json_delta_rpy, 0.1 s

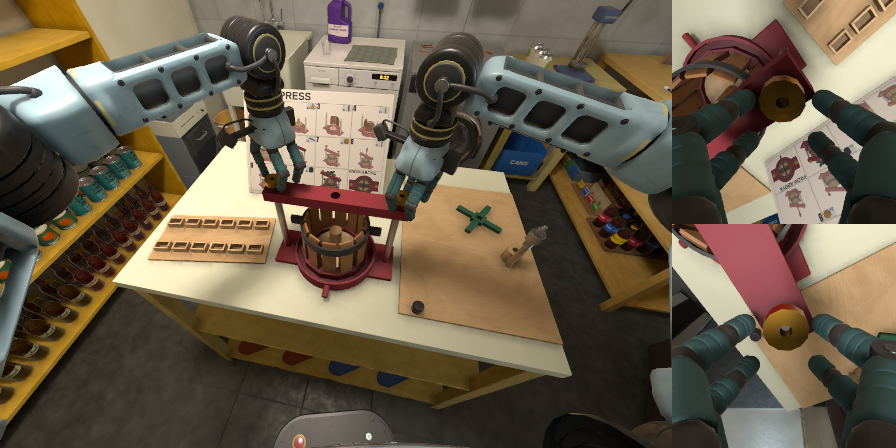R 465 -166 1080, 2 0 -100, 74 -67 1, 40, tips 19 -28 131, 19 28 131, -19 28 131, -19 -28 131. L 557 78 1082, 0 0 -100, 79 61 -1, 40, tips 19 28 131, 19 -28 131, -19 -28 131, -19 28 131. Base. Head -4 50. Camera 132 -6 1421, 64 -4 -77, -7 -100 0

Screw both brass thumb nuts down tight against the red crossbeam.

{"right": {"position": {"x": 4.6, "y": -1.7, "z": -0.3}, "rotation": {"roll": 0.0, "pitch": 0.0, "yaw": 12.4}}, "left": {"position": {"x": 0.7, "y": 3.2, "z": 0.6}, "rotation": {"roll": 0.1, "pitch": -0.1, "yaw": 12.3}}}
